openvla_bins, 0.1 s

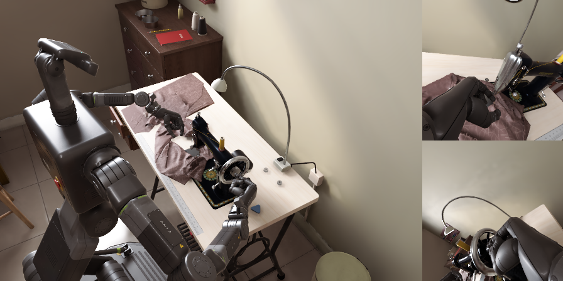R 93 130 1333, -41 -61 68, 91 -28 31, 0, tips 21 44 80, 17 47 124, 6 44 75, -10 40 66, -22 38 60. L -150 -28 1638, 31 95 -12, -88 23 -42, 10, tips 15 -29 124, 15 -64 125, 6 -44 74, -10 -40 66, -21 -39 60. Base. Camera 1967, 0 -74 -67

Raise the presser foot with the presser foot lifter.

128 128 128 128 128 128 0 128 128 128 128 128 128 128 128 128 128 128 128 128 128 128 134 127 134 132 138 129 26 128 128 128 128 128 128 128 128 128 128 128 128 128 128 128 128 128 128
